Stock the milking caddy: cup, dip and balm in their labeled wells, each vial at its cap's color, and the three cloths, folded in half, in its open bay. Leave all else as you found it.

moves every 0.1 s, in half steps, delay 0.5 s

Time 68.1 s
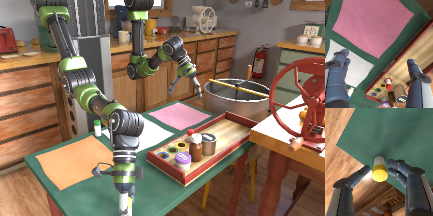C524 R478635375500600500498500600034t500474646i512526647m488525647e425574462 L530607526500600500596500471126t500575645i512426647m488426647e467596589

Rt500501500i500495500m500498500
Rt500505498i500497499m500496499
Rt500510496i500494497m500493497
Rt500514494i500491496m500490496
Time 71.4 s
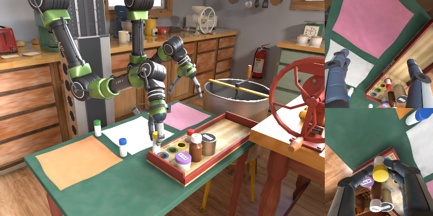C524 R500616437499600500469500595019t500482645i512519646m488518647e423588492 L530607526500600500596500471126t500575645i512426647m488426647e467596589

R564514567
R550522554501494498500t500511496i500489496m500489495
R531530532
R513534515
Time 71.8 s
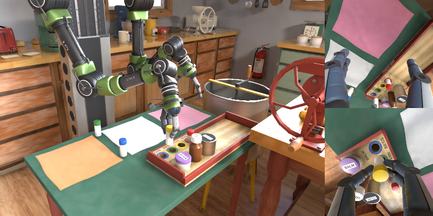C524 R513617451499600500461500592019t500482645i512519646m488518647e429586496 L530607526500600500596500471126t500575645i512426647m488426647e467596589

R503524503
hold
hold
hold
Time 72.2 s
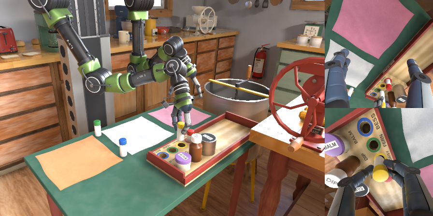C524 R523620461499600500457500590019t500482645i512518646m488518646e434584498 L530607526500600500596500471126t500575645i512426647m488426647e467596589

hold
hold
hold
hold
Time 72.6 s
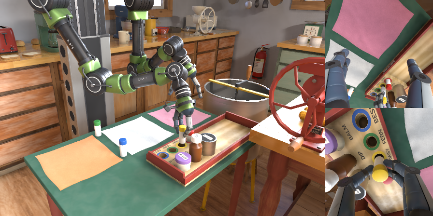C524 R523624461500600500457500590019t500482645i512518646m488518646e434584499 L530607526500600500596500471126t500575645i512426647m488426647e467596589

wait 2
R496500500
R496504500
R496508500
R496510498
R496510498
R498508499
R497508501
R499506502
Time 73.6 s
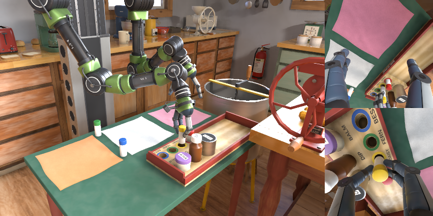C524 R523624461500600500457500590019t500482645i512518646m488518646e433584499 L530607526500600500596500471126t500575645i512426647m488426647e467596589

R497508501
R497508501
R497512501
R497512501
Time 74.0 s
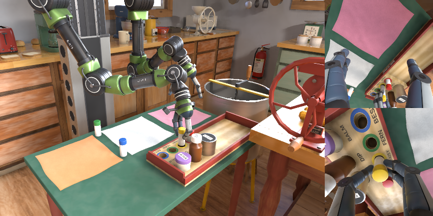C524 R523626461500600500457500590019t500482645i512518646m488518646e433585499 L530607526500600500596500471126t500575645i512426647m488426647e467596589

R497514501
R498512499
R498512499
R500510500
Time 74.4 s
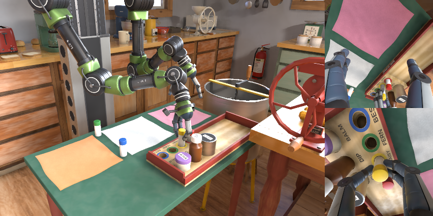C524 R523628461500600500457500590019t500482645i512518646m488518646e432585499 L530607526500600500596500471126t500575645i512426647m488426647e467596589

R499510502
R497508501
R497508501
R497506501
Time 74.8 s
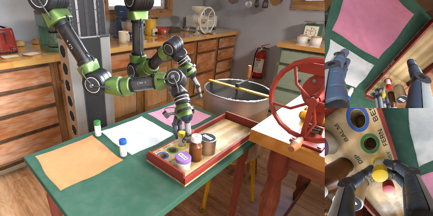C524 R523630461500600500457500590019t500482645i512518646m488518646e432585499 L530607526500600500596500471126t500575645i512426647m488426647e467596589

R497506501
R498504499
R498504499
R498504499
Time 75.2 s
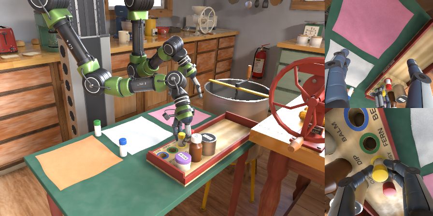C524 R523632461500600500457500590019t500482645i512518646m488518646e432585499 L530607526500600500596500471126t500575645i512426647m488426647e467596589

R497506501
R497498501
hold
hold
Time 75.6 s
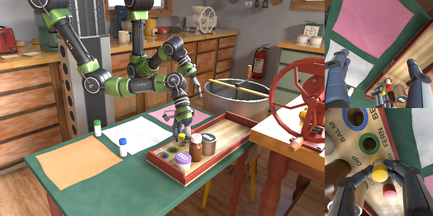C524 R523633461500600500457500590019t500482645i512518646m488518646e432585499 L530607526500600500596500471126t500575645i512426647m488426647e467596589

hold
hold
hold
Rt500509498i500492498m500492498
Rt500503499i500497499m500497499
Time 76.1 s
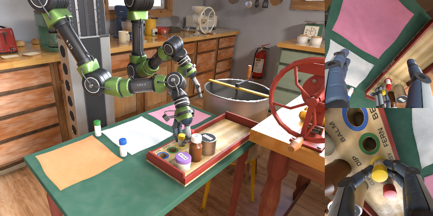C524 R523633461500600500457500590019t500482645i512518646m488518646e432585499 L530607526500600500596500471126t500575645i512426647m488426647e467596589

Rt500499500i500501500m500501500
Rt500498500i500502500m500502500
Rt500497500i500503500m500503500
Rt500496500i500504500m500504500
Rt500489500i500510500m500511500
hold
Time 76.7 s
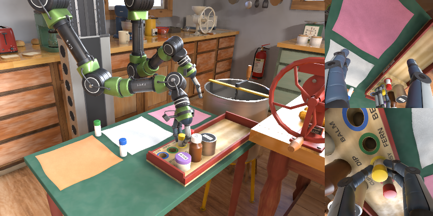C524 R523633461500600500457500590023t500480645i512520646m488519646e432585499 L530607526500600500596500471126t500575645i512426647m488426647e467596589

Ri500507500
hold
hold
hold
R498474499t500497500i500503500m500503500
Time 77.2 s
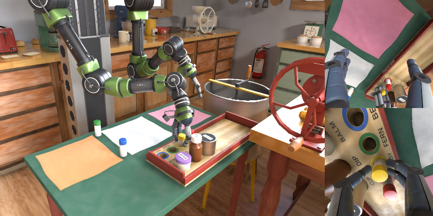C524 R523633461500600500457500590040t500471645i512528646m488528646e432585499 L530607526500600500596500471126t500575645i512426647m488426647e467596589

R496450500
R488432501500502500500
R471434504500506500500
R440448512500510500500
R408466522500512500500
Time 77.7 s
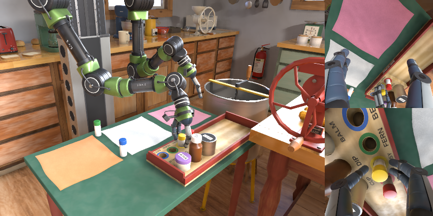C524 R523633461500600500457500590047t500467645i512531646m488531646e432585499 L530607526500600500596500471126t500575645i512426647m488426647e467596589

R391484531499514502500
R388494536501514503500
R391498536501514503500
R393500536502514501500
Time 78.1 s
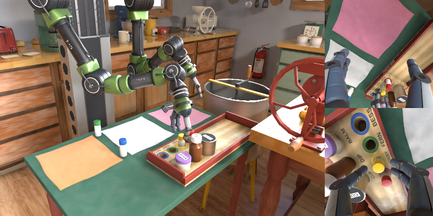C524 R519622461500600500460500591051t500465645i512533646m488533646e430586499 L530607526500600500596500471126t500575645i512426647m488426647e467596589

R394502539500514500500
R394502539500516500500
R393502541499516502500
R394502539501514503500
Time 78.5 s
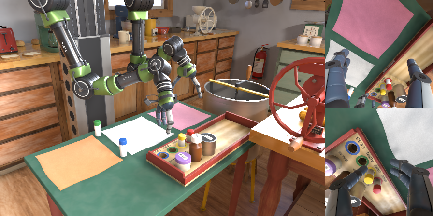C524 R501620467500600500467500594051t500465645i512533646m488533646e416592504 L530607526500600500596500471126t500575645i512426647m488426647e467596589

R394502539501514503500
R394502539502514501500
R394502539500514500500
R394502539500514500500
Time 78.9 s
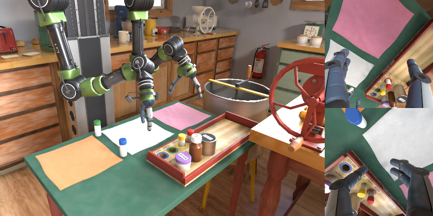C524 R483620473501600500476500597051t500465645i512533646m488533646e400596508 L530607526500600500596500471126t500575645i512426647m488426647e467596589

R394502539499512502500
R393504536501514503500
R395506537501512503500
R395510535502512501500
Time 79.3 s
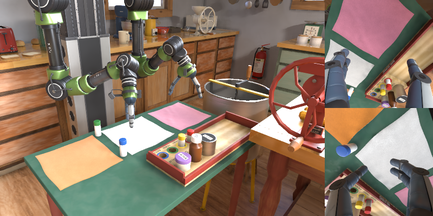C524 R465620480501600500484500599051t500465645i512533646m488533646e382596511 L530607526500600500596500471126t500575645i512426647m488426647e467596589

R396516534500512500500
R401526529500510500500
R429542520
R462554511
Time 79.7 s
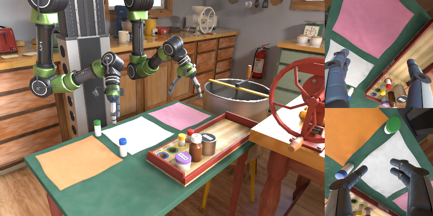C524 R447621486500600500492500600051t500465645i512533646m488533646e364593513 L530607526500600500596500471126t500575645i512426647m488426647e467596589

R489558504
R499552502
R502534501
R500516500500502500500
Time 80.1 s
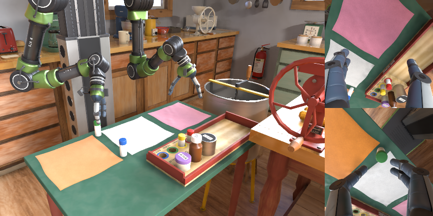C524 R430625491500600500498500600051t500465645i512533646m488533646e345585511 L530607526500600500596500471126t500575645i512426647m488426647e467596589

R499504502
hold
hold
Rt500504500i500496500m500496500
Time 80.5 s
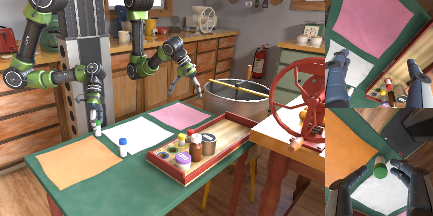C524 R429634491500600500498500600051t500465645i512533646m488533646e343584511 L530607526500600500596500471126t500575645i512426647m488426647e467596589

Rt500505500
Rt500505500i500495500m500496500
Rt500505500i500495500m500496500
Rt500505500i500495500m500496500
Rt500505500i500496500m500496500
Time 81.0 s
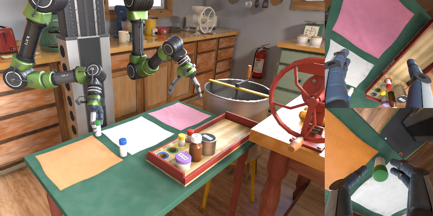C524 R429635492500600500499500600051t500465645i512533646m488533646e343584511 L530607526500600500596500471126t500575645i512426647m488426647e467596589

Rt500505500i500496500m500496500
Rt500505500i500496500m500496500
Rt500505500i500496500m500496500
Rt500505500i500496500m500496500
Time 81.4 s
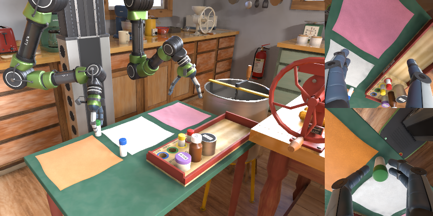C524 R429635492500600500499500600040t500472645i512528646m488528646e343584511 L530607526500600500596500471126t500575645i512426647m488426647e467596589

Rt500505500i500496500m500496500
Rt500505500i500496500m500496500
Rt500499500i500496500m500501500
Rt500504498i500497499m500498499
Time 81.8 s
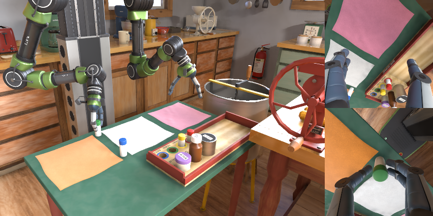C524 R429635492500600500499500600029t500478645i512523646m488524646e343584511 L530607526500600500596500471126t500575645i512426647m488426647e467596589

Rt500510496i500494498m500494498
Rt500512496i500493498m500492498
Rt500508497i500494498m500494498
Rm500493498
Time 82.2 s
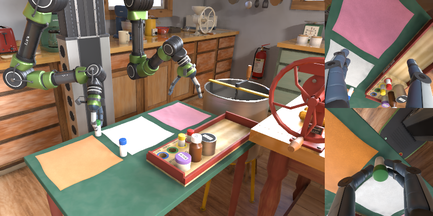C524 R429635492500600500499500600022t500482646i512520647m488521646e343584511 L530607526500600500596500471126t500575645i512426647m488426647e467596589

Rt500508497i500493497
hold
hold
R502478501t500509497i500492498
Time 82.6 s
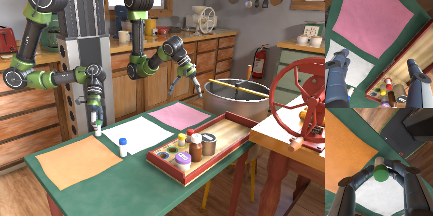C524 R429635492500600500499500600020t500483645i512519647m488521646e343584511 L530607526500600500596500471126t500575645i512426647m488426647e467596589

R505456498m500492498
R519438491500498500500
R537436482500496500500
R563442469500492500500
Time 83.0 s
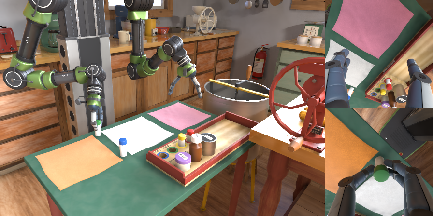C524 R429635492500600500499500600020t500483645i512519646m488521646e343584511 L530607526500600500596500471126t500575645i512426647m488426647e467596589

R583452459500488500500t500510497i500491497
R593466452500486500500m500491498
R594476453500486500500t500510496
R593482455500486500500m500491497
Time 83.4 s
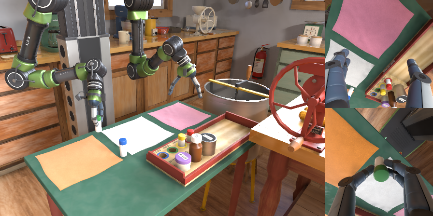C524 R432626490500600500498500600020t500483645i512519646m488520646e347586513 L530607526500600500596500471126t500575645i512426647m488426647e467596589

R593486457498486499500t500511496
R594488458498486499500i500490497
R594490458498486499500
R597490457498486499500
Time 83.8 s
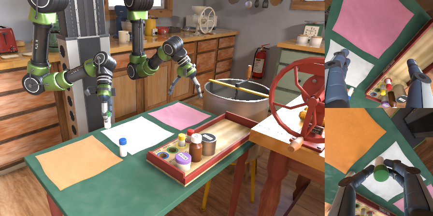C524 R446620483500600501490499600019t500483645i512519646m488520646e365593515 L530607526500600500596500471126t500575645i512426647m488426647e467596589

R597492457499486497500
R596494459501486498500
R596494459501484498500
R596496459500484500500
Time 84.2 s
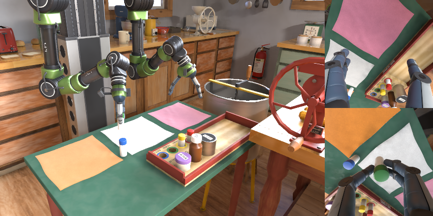C524 R463618475499600500482500598019t500483645i512519646m488520646e383596512 L530607526500600500596500471126t500575645i512426647m488426647e467596589

R595496456498484499500
R594498458499482497500
R594500458499482497500
R594502458499482497500
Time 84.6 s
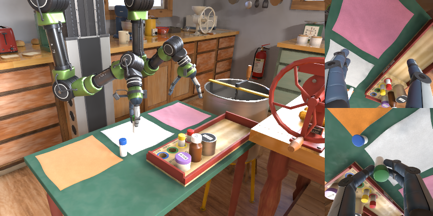C524 R480617468499600501474499596019t500483645i512519646m488520646e400596507 L530607526500600500596500471126t500575645i512426647m488426647e467596589

R591504456499486497500
R579512457499488497500
R563522463
R540530476
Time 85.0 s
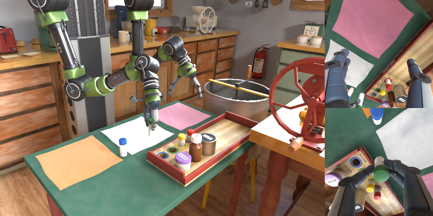C524 R496617460499600501464499593019t500483645i512519646m488520646e414592502 L530607526500600500596500471126t500575645i512426647m488426647e467596589

R518532489
R503524499
R497512501500498500500
hold
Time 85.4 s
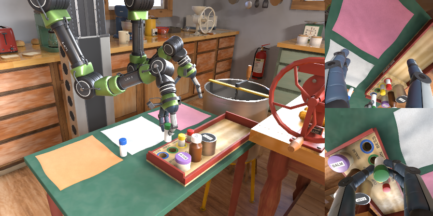C524 R511619453500600500457499590019t500483645i512519646m488520646e426588497 L530607526500600500596500471126t500575645i512426647m488426647e467596589

hold
hold
hold
hold
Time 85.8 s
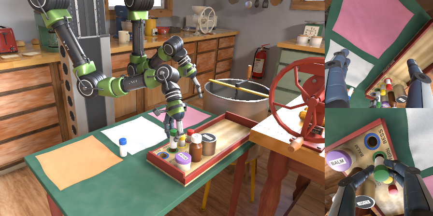C524 R514623451500600500457500590019t500483645i512519646m488520646e427587496 L530607526500600500596500471126t500575645i512426647m488426647e467596589

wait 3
R497500501
R496502500
R496506498
R496508498
R498510499
R497510501
R497508501
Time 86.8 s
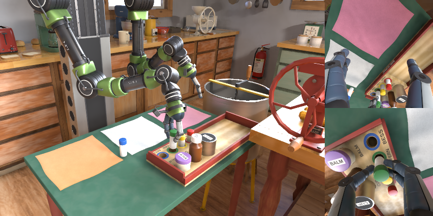C524 R513624451500600500456499590019t500483645i512519646m488520646e427587496 L530607526500600500596500471126t500575645i512426647m488426647e467596589

R497508501
R497506501
R497508501
R497510501
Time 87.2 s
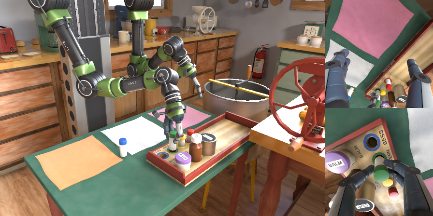C524 R513626451500600500456499590019t500483645i512519646m488520646e426587496 L530607526500600500596500471126t500575645i512426647m488426647e467596589

R500512500t500510497i500490496m500490497
R500514500
R500512500
R497512501
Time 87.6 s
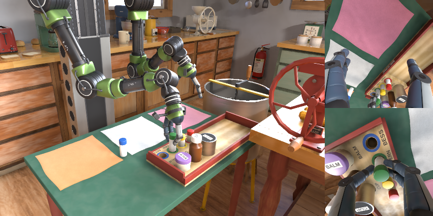C524 R513627451500600500456499590019t500483645i512519646m488520646e426588496 L530607526500600500596500471126t500575645i512426647m488426647e467596589

R497512501
R497512501
R497510501
R497508501
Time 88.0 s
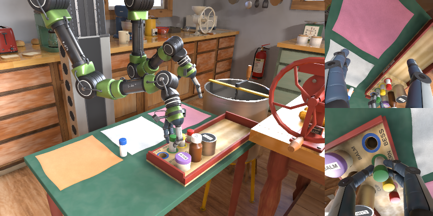C524 R513630451500600500456499590019t500483645i512518646m488520646e426588497 L530607526500600500596500471126t500575645i512426647m488426647e467596589

R497506501
R497506501
R497506501
R497506501
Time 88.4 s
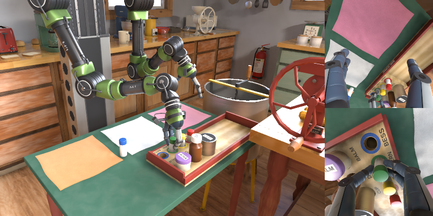C524 R513632451500600500456499590019t500483645i512518646m488519646e425588497 L530607526500600500596500471126t500575645i512426647m488426647e467596589

R497498501
hold
hold
hold
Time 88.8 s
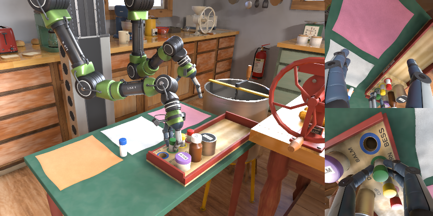C524 R513633451500600500456500590019t500483645i512518646m488519646e425588497 L530607526500600500596500471126t500575645i512426647m488426647e467596589

hold
hold
Rt500507498i500495499m500495499
R500498500t500501500i500499500m500499500
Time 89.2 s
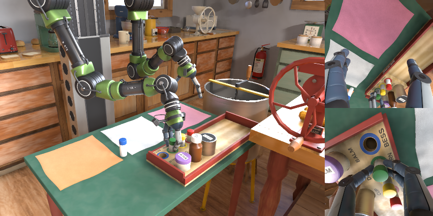C524 R513633451500600500456499590019t500483645i512518646m488519646e425588497 L530607526500600500596500471126t500575645i512426647m488426647e467596589

Rt500499500i500501500m500501500
Rt500497500i500502500m500502500
Rt500497500i500503500m500503500
Rt500492500i500506500m500506500
Rt500488500i500511500m500511500
Ri500509500m500507500
Rm500504500
